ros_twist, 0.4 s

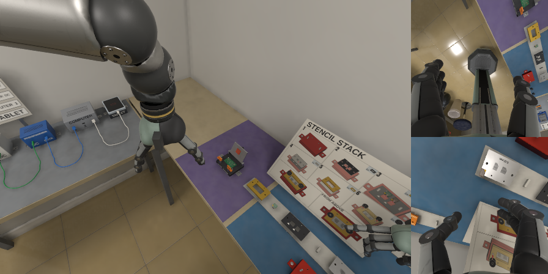R 257 -539 955, -4 5 -100, 46 89 3, 68, tips 0 -44 145, 23 42 147, 0 42 147, -23 102 129. L 402 85 1226, 0 0 -100, 0 -100 0, 126, tips 0 76 145, 23 -74 147, 0 -74 147, -23 -74 147. Base. Camera 134 -2 1586, 69 0 -72, 0 -100 0

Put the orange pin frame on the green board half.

right_twist: {linear: {x: -0.148, y: -0.235, z: -0.016}, angular: {x: -0.04, y: -0.04, z: -0.18}}
right_gripper: {position: 0.070}
right_thumb: {thumb_x: 0.000, thumb_y: -0.003, thumb_z: 0.000}
right_index: {index_x: 0.000, index_y: 0.003, index_z: 0.000}
right_middle: {middle_x: 0.000, middle_y: 0.000, middle_z: 0.000}
right_ring: {ring_x: 0.000, ring_y: 0.000, ring_z: 0.000}
left_twist: {linear: {x: 0.000, y: 0.000, z: 0.000}, angular: {x: 0.00, y: 0.00, z: 0.00}}
left_gripper: {position: 0.126}
left_thumb: {thumb_x: 0.000, thumb_y: 0.000, thumb_z: 0.000}
left_index: {index_x: 0.000, index_y: 0.000, index_z: 0.000}
left_middle: {middle_x: 0.000, middle_y: 0.000, middle_z: 0.000}
left_ring: {ring_x: 0.000, ring_y: 0.000, ring_z: 0.000}
cmd_vel: {linear: {x: 0.000, y: 0.000}, angular: {z: 0.000}}
